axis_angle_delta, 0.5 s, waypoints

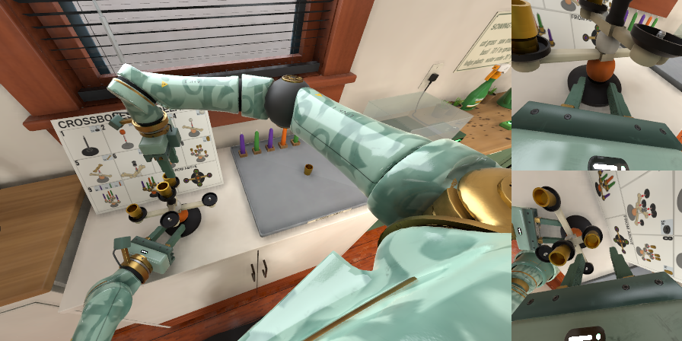R 573 -74 181, 1 1 -100, 87 -49 1, 46. L 499 0 27, 57 -76 -30, -80 -60 0, 41. Base. Head -37 48. Camera 152 -46 553, 54 -40 -74, -60 -80 0

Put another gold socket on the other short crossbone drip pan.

right position: -3.7 -10.6 -2.5; rotation: -0.01 -0.01 1.00 32.8
left position: 0.0 -0.1 -0.9; rotation: 0.82 0.57 -0.05 1.4; gripper: 4.0
base: 0.0 0.0 0.0
head: 0.1 0.0
